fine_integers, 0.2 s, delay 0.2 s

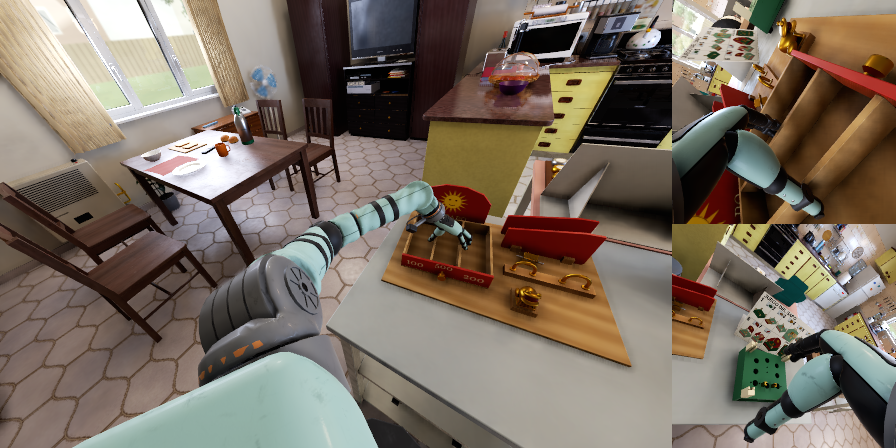R 444 -120 534, 0 0 -100, 100 0 0, 81, tips 13 -10 103, 18 89 104, 3 90 105. L 576 401 50, 20 10 -98, -60 80 -4, 81, tips 13 11 103, 18 -89 104, 3 -90 105. Base. Head 64 36. Camera 100 80 575, 27 72 -63, 89 -44 -12
44386,-12030,53437,22185,22185,7,8060,1259,-1034,10330,1783,8898,10428,338,8962,10529,57620,40051,4984,-9357,27661,533,8060,1267,1082,10314,1774,-8935,10414,346,-8954,10524,0,0,0,11175,6319

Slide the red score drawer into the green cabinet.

44416,-12035,53419,22191,22189,8,8060,1258,-1031,10331,1785,8895,10429,337,8960,10529,57789,40064,4536,-9350,27643,559,8060,1271,1033,10331,1780,-8904,10426,346,-8354,10525,-1,0,0,11151,6319
